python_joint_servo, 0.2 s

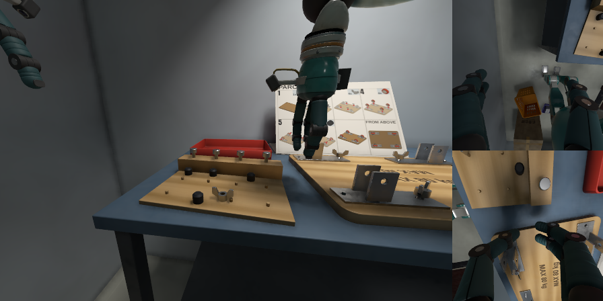R joints 115 58 -79 107 95 -85 80, 494 -106 89, 7 -1 -100, 99 -10 7, 24, tips 0 -22 145, 12 20 146, -12 20 146. L joints 103 110 -56 123 -65 98 -47, 368 361 199, 0 1 -100, 0 -100 -1, 126, tips 0 75 145, 12 -74 147, -12 -74 147. Torso joints 399. Base. Camera 190 12 155, 96 12 -25, 13 -99 0
right.servo_j([2.014, 1.014, -1.383, 1.862, 1.661, -1.491, 1.396])
right.gripper.move(0.024)
right.move_thumb(0.000, -0.022, 0.145)
right.move_index(0.012, 0.020, 0.146)
right.move_middle(-0.012, 0.020, 0.146)
left.servo_j([1.790, 1.917, -0.983, 2.151, -1.136, 1.713, -0.825])
left.gripper.move(0.126)
left.move_thumb(0.000, 0.075, 0.145)
left.move_index(0.012, -0.074, 0.147)
left.move_middle(-0.012, -0.074, 0.147)
torso.move(0.399)
base.move(0.000, 0.000, 0.000)

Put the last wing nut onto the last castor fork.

right.servo_j([2.038, 0.899, -1.383, 1.878, 1.659, -1.498, 1.547])
right.move_thumb(0.000, -0.021, 0.145)
right.move_index(0.012, 0.021, 0.146)
left.servo_j([1.791, 1.918, -0.982, 2.151, -1.134, 1.714, -0.825])
